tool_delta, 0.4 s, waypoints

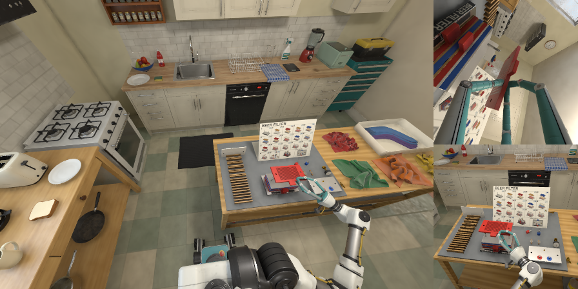R 475 812 357, -75 -10 66, 8 -99 -7, 3, tips 0 -11 197, 3 5 197, -4 5 197. Base. Camera 997, -1 79 61, 100 1 0

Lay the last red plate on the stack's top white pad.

R500469498499502497545t500531485i466476477m535477477
